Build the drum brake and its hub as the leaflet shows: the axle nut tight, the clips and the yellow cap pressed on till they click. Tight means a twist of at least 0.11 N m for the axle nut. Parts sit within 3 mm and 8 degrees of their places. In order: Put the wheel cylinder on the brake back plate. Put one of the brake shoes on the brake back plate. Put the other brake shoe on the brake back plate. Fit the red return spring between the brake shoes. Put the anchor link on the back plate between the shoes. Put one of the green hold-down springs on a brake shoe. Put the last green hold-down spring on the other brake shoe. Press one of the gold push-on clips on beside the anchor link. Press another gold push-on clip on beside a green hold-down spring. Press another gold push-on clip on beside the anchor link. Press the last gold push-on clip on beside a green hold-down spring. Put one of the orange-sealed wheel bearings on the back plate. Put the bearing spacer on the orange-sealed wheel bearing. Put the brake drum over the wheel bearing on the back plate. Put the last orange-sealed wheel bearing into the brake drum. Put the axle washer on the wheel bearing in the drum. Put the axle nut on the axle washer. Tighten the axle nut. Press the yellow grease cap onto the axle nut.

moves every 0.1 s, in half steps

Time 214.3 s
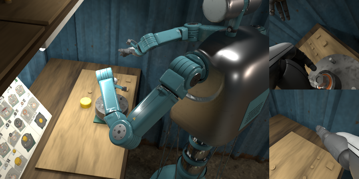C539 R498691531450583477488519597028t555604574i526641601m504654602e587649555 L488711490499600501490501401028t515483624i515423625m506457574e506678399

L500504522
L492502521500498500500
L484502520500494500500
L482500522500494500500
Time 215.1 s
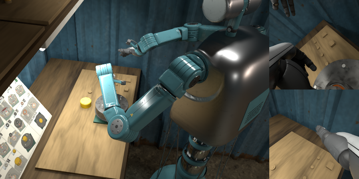C539 R497691531450583477488519597028t555604574i526640601m504654602e587649555 L485711499500600500497500400029t512484624i515423625m506457574e504681409

L523500511500494500500
L524500501500492500500t505498500
Ri500499500 L525502491500492500500t505501500
Ri501503496 L518502482500492500500t505504500
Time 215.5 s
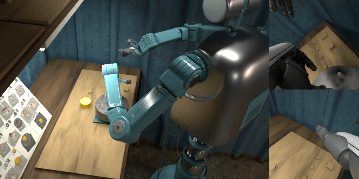C539 R498691532450583477488519597027t555604574i526639602m504654602e587649555 L490711499500600500502500400021t516476624i515423625m506457574e506683409

L509502475500492500500t504506500
L499502472500494500500t501508501
L489504473500494500500t499509501
Ri500499500 L480504480500494500500t496509501
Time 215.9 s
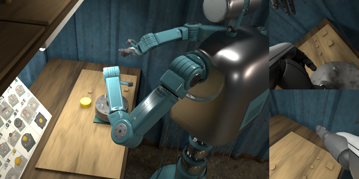C539 R498691531450583477488519597028t555604574i527641601m504654602e587649555 L490711494500600500507500400027t522482624i515423625m506457574e508682404

Ri500503496 L472502487500492500500t494508500
L470500497500492500500t492505500
L471500507500494500500t491500500
L478500517500494500500t493496500
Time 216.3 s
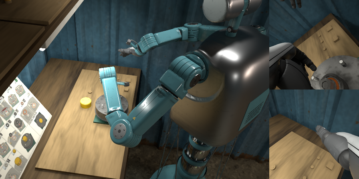C539 R498691531450583477488519597028t555604574i526641601m504654602e587649555 L485712493500600500512500401037t516492624i515423625m506457574e507681404

L487500524500494502500t495494500
Ri500499500 L499500524500494500500t499494500
Ri500503496 L506500521500494500500t501495500
L516500516500492500500t503495500
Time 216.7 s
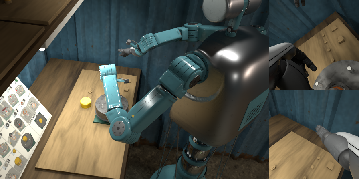C539 R497691531450583477488519597028t555604574i526640602m504654602e587649555 L484711499500600500517500401029t510484624i515423625m506457574e506683409

L523500509500492500500t505496500
L524500499500492500500t506499500
Ri500499500 L523502489500494500500t506502500
Ri501503497 L518504480500494500500t506504501
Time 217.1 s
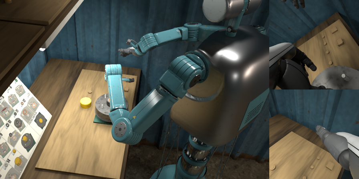C539 R498691532450583477488519597027t555604574i526639602m504654602e587649555 L488711499499600501522501402021t515476623i515423625m506457574e508684409

L511504473500492500500t504507501
L501504470500492500500t502510501
Ri500500499 L489504471500494500500t499511501
Ri500500499 L477504478500494500500t496510501
